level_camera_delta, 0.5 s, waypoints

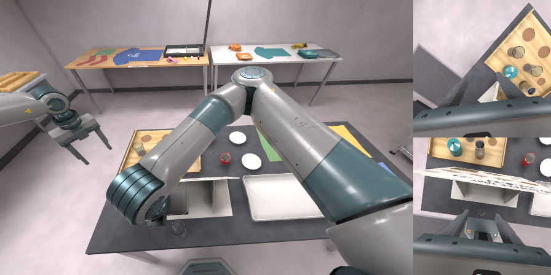R -111 487 158, -1 98 21, 100 0 5, 78. L -461 504 391, 0 100 0, 60 0 80, 86. Base. Camera 731, -1 72 69, 100 1 0

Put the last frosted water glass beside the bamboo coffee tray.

R500679498500500500500 L500500500 B500500500
